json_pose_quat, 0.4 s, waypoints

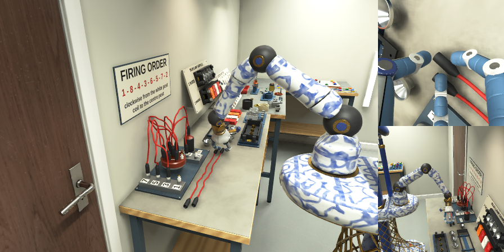R 509 -258 38, -3 -56 -83, 6 82 -56, 30, tips 0 -23 147, 19 12 146, -20 11 147. Base. Camera 271 894 623, 32 -87 -37, -94 -34 -3
{"arm": {"position": [0.509, -0.258, 0.038], "rotation": [0.006, -0.033, -0.955, 0.295], "gripper": 0.030, "thumb": [0.000, -0.023, 0.147], "index": [0.019, 0.012, 0.146], "middle": [-0.020, 0.011, 0.147]}, "base": [0.000, 0.000, 0.000]}

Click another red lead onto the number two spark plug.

{"arm": {"position": [0.502, -0.259, 0.031], "rotation": [0.010, -0.041, -0.955, 0.293], "middle": [-0.020, 0.012, 0.147]}}
